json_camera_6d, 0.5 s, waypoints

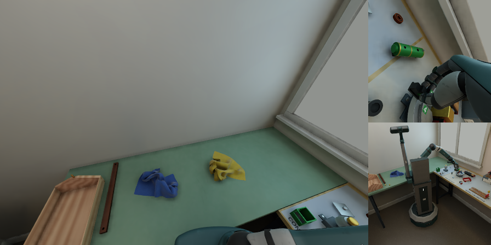R 814 532 383, 8 93 36, 96 -17 22, 9, tips 14 35 124, 23 58 125, 7 59 125. Base. Camera 744, 0 -80 -61
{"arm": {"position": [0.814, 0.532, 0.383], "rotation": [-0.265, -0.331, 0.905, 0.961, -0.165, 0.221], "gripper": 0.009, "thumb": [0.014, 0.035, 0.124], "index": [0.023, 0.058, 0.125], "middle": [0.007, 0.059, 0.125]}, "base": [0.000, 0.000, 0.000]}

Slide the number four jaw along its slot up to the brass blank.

{"arm": {"position": [0.817, 0.541, 0.374], "rotation": [-0.253, -0.321, 0.912, 0.964, -0.164, 0.210], "gripper": 0.000, "thumb": [0.017, 0.052, 0.118], "index": [0.022, 0.048, 0.122], "middle": [0.006, 0.051, 0.121]}, "base": [0.000, 0.000, 0.001]}
